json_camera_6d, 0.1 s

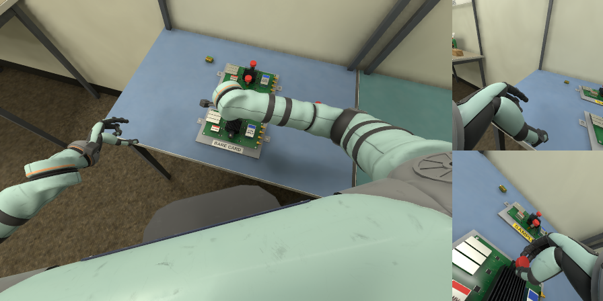R 38 -133 648, -2 40 92, 42 -83 37, 17, tips 14 25 104, 21 55 105, 5 55 105. L -275 -55 537, 64 -11 76, 53 79 -32, 42, tips 13 -2 104, 13 -77 105, 5 -36 62. Base. Head -14 63. Camera 609, 2 -39 -92
{"right": {"position": [0.038, -0.133, 0.648], "rotation": [-0.908, -0.391, 0.151, 0.419, -0.831, 0.366], "gripper": 0.017, "thumb": [0.014, 0.025, 0.104], "index": [0.021, 0.055, 0.105], "middle": [0.005, 0.055, 0.105]}, "left": {"position": [-0.275, -0.055, 0.537], "rotation": [0.561, -0.607, -0.563, 0.525, 0.786, -0.325], "gripper": 0.042, "thumb": [0.013, -0.002, 0.104], "index": [0.013, -0.077, 0.105], "middle": [0.005, -0.036, 0.062]}, "base": [0.000, 0.000, 0.000], "head": [-0.241, 1.108]}

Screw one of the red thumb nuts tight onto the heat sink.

{"right": {"position": [0.038, -0.133, 0.647], "rotation": [-0.952, -0.288, 0.105, 0.306, -0.875, 0.375], "gripper": 0.019, "thumb": [0.013, 0.024, 0.104], "index": [0.020, 0.057, 0.105], "middle": [0.006, 0.056, 0.105]}, "left": {"position": [-0.274, -0.055, 0.537], "rotation": [0.562, -0.607, -0.562, 0.525, 0.787, -0.325], "gripper": 0.042, "thumb": [0.013, -0.001, 0.104], "index": [0.013, -0.077, 0.105], "middle": [0.005, -0.036, 0.062]}, "base": [0.000, 0.000, 0.000], "head": [-0.241, 1.107]}
